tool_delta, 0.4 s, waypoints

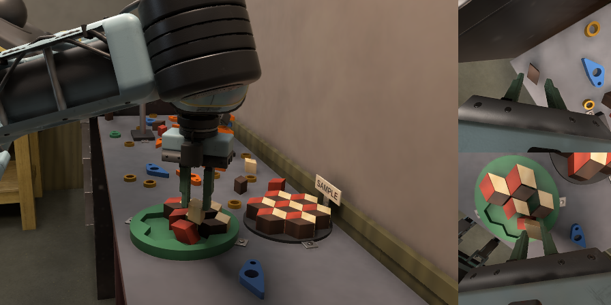R -42 314 720, 0 100 1, 98 0 -22, 26. L -425 339 1624, 7 98 19, 91 1 -41, 43. Base. Camera 401, 1 30 95, 100 -5 0

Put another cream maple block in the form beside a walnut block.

R497504503500500500496 L500500501
